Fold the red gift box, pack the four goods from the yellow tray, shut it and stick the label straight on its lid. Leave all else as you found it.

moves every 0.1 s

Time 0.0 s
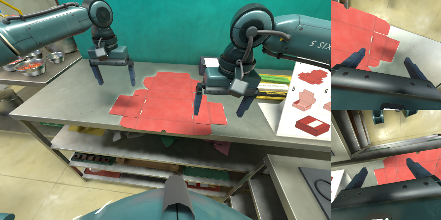C544 R536571318500600500400500508110e604526289 L455572359500600500400500507110e403528305 E504544

hold
B501502500
B502507502
B504513504
B506520506
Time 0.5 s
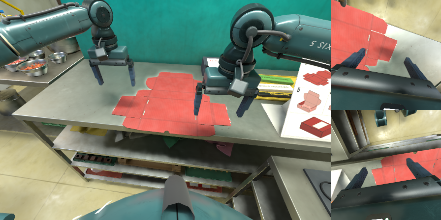C544 R536571318500600500400500508110e605526288 L454572359500600500400500507110e404528305 E504544

B509525507
B510530508
B511533509
B511535509
B512535509
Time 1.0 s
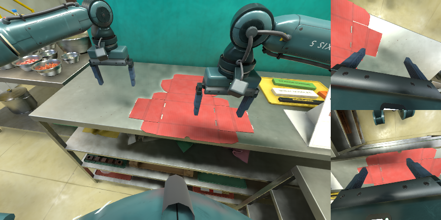C544 R536571318500600500400500508110e606526287 L454572359500600500400500507110e406528305 E504544

B511534509
B510532509
B509528508
B508523506
B506517505
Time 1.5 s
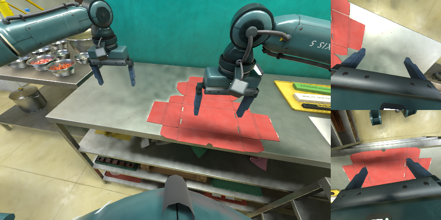C544 R536571318500600500400500508110e605525288 L455573359500600500400500507110e405528305 E504544

B504511503
hold
hold
hold
hold
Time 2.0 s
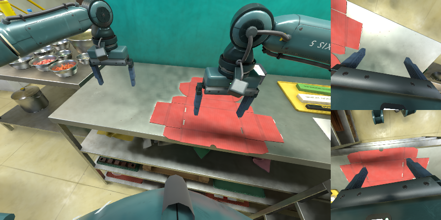C544 R536571318500600500400500508110e604526289 L454572359500600500400500507110e403528305 E504544

hold
hold
hold
R511504506498505504460 L522504495502501499460
R523508511496511507460 L544508490504502497460
R529510514495514509460 L556510488505502496460
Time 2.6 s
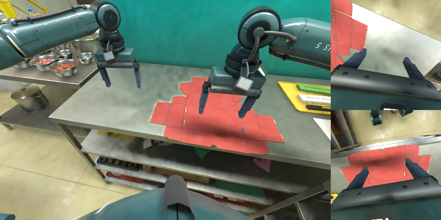C544 R541573320495600497401495515099e608528285 L463574357502600502400502508099e406529307 E504544

R528509514496513509460 L554510488505502496460e522502511
R527508514496513508460 L552510488505502496460e523500510
R528509514496513508460 L553509488505502496460
R528510514495513509460 L553509488504502496460
R527509513495513509460 L553509488504502496460
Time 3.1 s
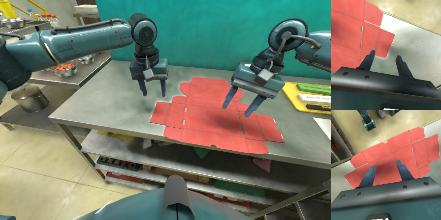C544 R555578327477597492410482540054e617534276 L492579350509599511401507512054e419530312 E504544

R527509513495513508460 L553510488505502496460
R527509514496513508460 L554509488505502496460e535501507
R527509514496513509464 L553509488505502496464
R528509513496514509500 L553509488505502496500
R528510514496514508500 L553511487505502496500
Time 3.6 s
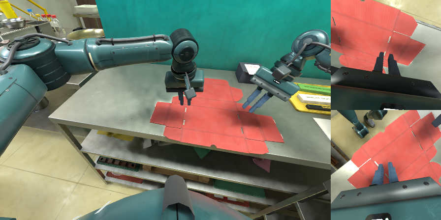C544 R570583334460591492426473562009e621539270 L520584343516597519402513517009e438532315 E504544

R527510514495513508500 L552510488505502496500
R526510513495513509500 L546509490505502496500
R526512512495515510500 L537510492504502497500e529504497
R520515510495515510500 L526513494504502496500e518505498
R513518507495515509500 L516515497505502496500e506506499
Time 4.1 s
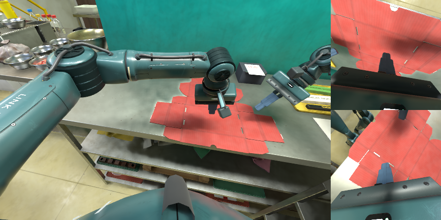C544 R584589340444582497450469581000e622544268 L542590338523594526404518521000e455535314 E504544

R506520504495516509500e504507492 L507519498505502496500
R502520501495515509500 L502519499505502496500
R501513500497509506500 L500513499
hold
L500500500
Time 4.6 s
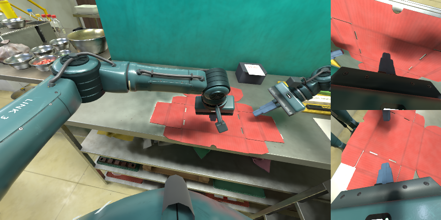C544 R585597341434575504471470591000e624547265 L544597337528591531405521525000e454539315 E504544

hold
hold
R501510501 L500510501
R502521501 L500521501
R503526501 L501527500
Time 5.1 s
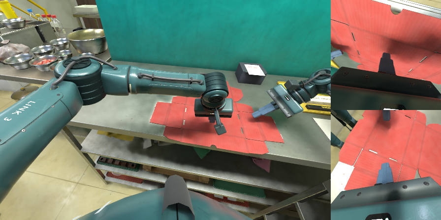C544 R586601342434575504471470591000e623549266 L544601338528591531405521525000e454541315 E504544

R502523501 L501524500
R502514500 L500514500
R501507500 L500508501
hold
hold
